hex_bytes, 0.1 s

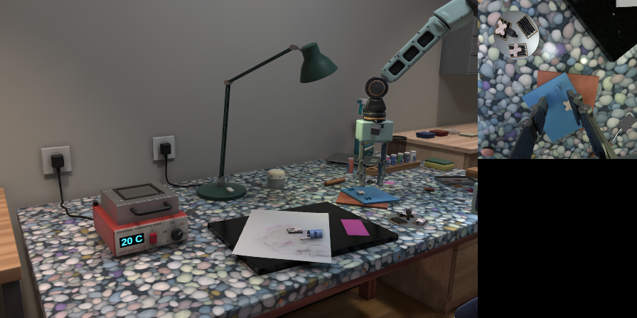R 409 348 1231, 1 100 -2, -100 1 -1, 42. Base. Camera 1176, 0 22 97, 100 0 0

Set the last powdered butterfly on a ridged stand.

79D8428477FA8047DAB29800800800
